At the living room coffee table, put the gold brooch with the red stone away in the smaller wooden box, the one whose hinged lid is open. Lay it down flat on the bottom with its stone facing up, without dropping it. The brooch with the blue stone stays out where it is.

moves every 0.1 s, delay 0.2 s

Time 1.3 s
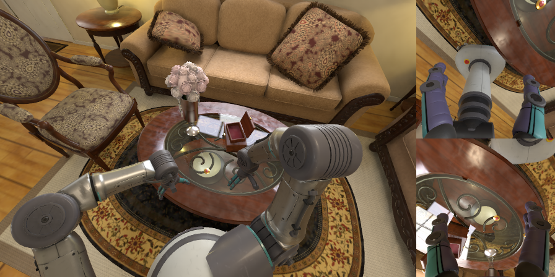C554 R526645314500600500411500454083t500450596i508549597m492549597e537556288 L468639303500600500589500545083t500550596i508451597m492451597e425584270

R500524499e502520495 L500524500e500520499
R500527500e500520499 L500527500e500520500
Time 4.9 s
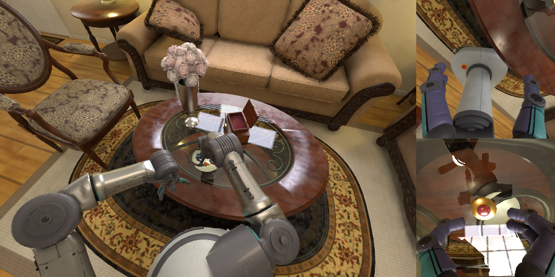C553 R498692355500600500405500531042t500473584i508527585m492527585e512610320 L472644304500600500589500545083t500550596i508451597m492451597e429589271

R500506501
R501507500
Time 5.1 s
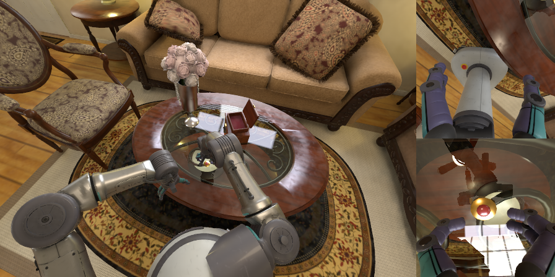C553 R498692355500600500405500531042t500473584i508527585m492527585e512610320 L472644304500600500589500545083t500550596i508451597m492451597e429589271

R501507500
R500507501
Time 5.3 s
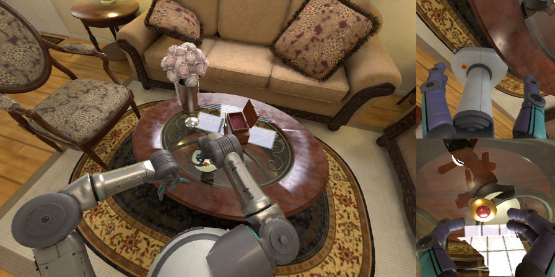C553 R498693356500600500405500531042t500473584i508527585m492527585e512612320 L472644304500600500589500545083t500550596i508451597m492451597e429589271

R500507501
R500507500
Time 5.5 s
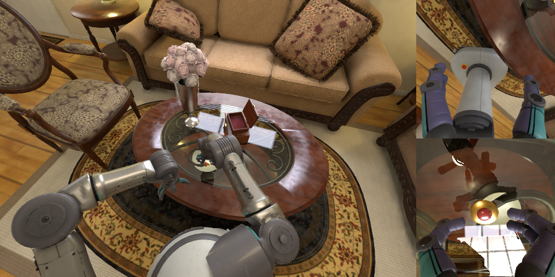C553 R498695356500600500405500531042t500473584i508527585m492527585e512613321 L472644304500600500589500545083t500550596i508451597m492451597e429589271

R499507500
R499507500
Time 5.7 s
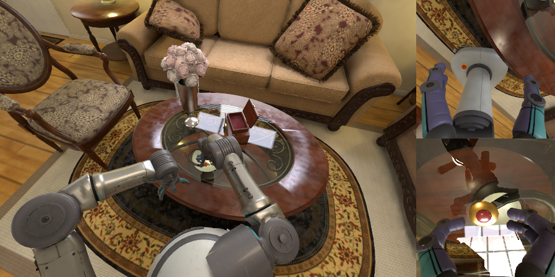C553 R498696356500600500405500531042t500473584i508527585m492527585e512614321 L472644304500600500589500545083t500550596i508451597m492451597e429589271

R500507500
R500501500
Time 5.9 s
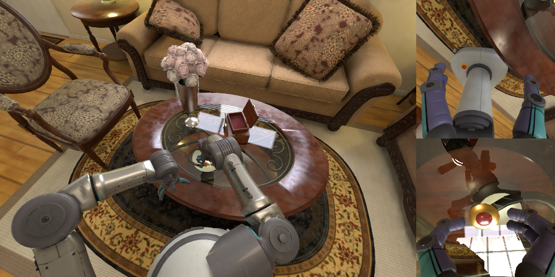C553 R498697356500600500405500531042t500473584i508527585m492527585e512615321 L472644304500600500589500545083t500550596i508451597m492451597e429589271

Ri500500501m500500501
hold
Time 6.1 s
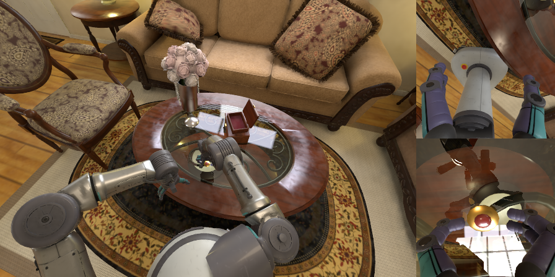C553 R498697356500600500405500531042t500473584i508526584m492526584e512616321 L472644304500600500589500545083t500550596i508451597m492451597e429589271

hold
hold
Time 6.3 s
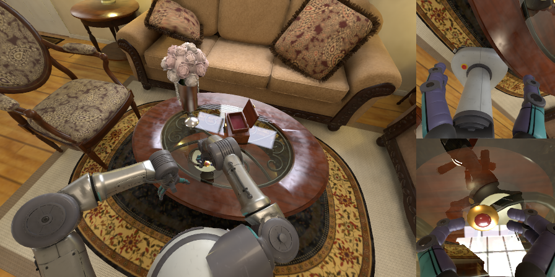C553 R498697356500600500405500531042t500473584i508527585m492527585e512615321 L472644304500600500589500545083t500550596i508451597m492451597e429589271

hold
Rt500502500i500498500m500498500
Rt500505500i500495500m500495500
hold
Ri500495500m500495500
Ri500495500m500495500
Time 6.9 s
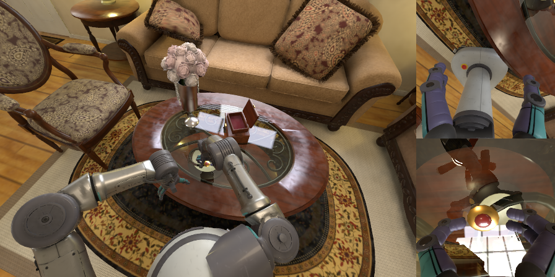C553 R498697356500600500405500531039t500475584i508525585m492525585e512615321 L472644304500600500589500545083t500550596i508451597m492451597e429589271

Rt500501500i500495500m500495500
Rt500502500i500495500m500495500
